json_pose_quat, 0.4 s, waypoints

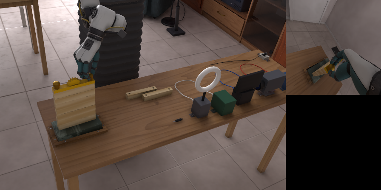R 576 -325 267, 0 1 -100, 53 -85 -1, 19, tips 15 30 124, 23 64 125, 6 64 125, -10 41 57, -22 41 51. Base. Camera 1500 -618 968, -67 39 -63, 44 89 8
{"arm": {"position": [0.576, -0.325, 0.267], "rotation": [0.004, -0.961, -0.275, 0.000], "gripper": 0.019, "thumb": [0.015, 0.030, 0.124], "index": [0.023, 0.064, 0.125], "middle": [0.006, 0.064, 0.125], "ring": [-0.010, 0.041, 0.057], "little": [-0.022, 0.041, 0.051]}, "base": [0.000, 0.000, 0.000]}

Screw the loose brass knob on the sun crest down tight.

{"arm": {"position": [0.576, -0.326, 0.268], "rotation": [-0.001, -0.993, 0.122, 0.001], "gripper": 0.004, "thumb": [0.016, 0.038, 0.122], "index": [0.023, 0.059, 0.124], "middle": [0.006, 0.060, 0.124], "ring": [-0.011, 0.042, 0.056], "little": [-0.021, 0.041, 0.051]}}
